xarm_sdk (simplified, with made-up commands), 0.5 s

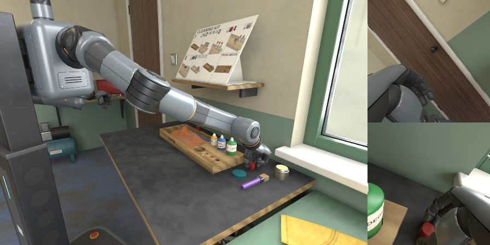R 444 -662 19, 13 21 -97, 84 -54 0, 26, tips 17 26 123, 25 67 125, 6 68 124, -13 40 67. L 432 262 164, 47 18 -86, -81 -30 -50, 25, tips 17 -26 123, 25 -67 124, 6 -67 124, -14 -67 121. Camera -308 -841 417, 79 54 -29, 56 -83 -1
right.set_servo_cartesian([444.0, -661.7, 19.3, -179.9, -14.3, 57.5])
right.set_gripper_position(227)
right.move_thumb(17.2, 25.7, 123.2)
right.move_index(25.4, 67.4, 124.6)
right.move_middle(5.6, 68.2, 124.3)
right.move_ring(-13.1, 40.3, 66.8)
left.set_servo_cartesian([431.9, 261.6, 163.5, -149.8, 0.2, -69.6])
left.set_gripper_position(221)
left.move_thumb(16.9, -25.9, 123.4)
left.move_index(25.4, -67.5, 124.4)
left.move_middle(5.6, -67.4, 124.4)
left.move_ring(-14.4, -67.4, 120.8)

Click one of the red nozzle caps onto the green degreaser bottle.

right.set_servo_cartesian([443.9, -661.8, 19.4, -179.9, -14.3, 57.5])
right.set_gripper_position(126)
right.move_thumb(17.2, 29.6, 123.3)
right.move_index(25.0, 61.1, 124.7)
right.move_middle(5.6, 59.8, 124.3)
right.move_ring(-13.1, 40.3, 67.1)
left.set_servo_cartesian([432.0, 261.5, 163.5, -149.8, 0.2, -69.5])
left.set_gripper_position(220)
left.move_thumb(17.0, -25.6, 123.7)
left.move_index(26.0, -68.0, 124.8)
left.move_middle(5.6, -67.8, 124.3)
left.move_ring(-14.3, -67.7, 120.9)
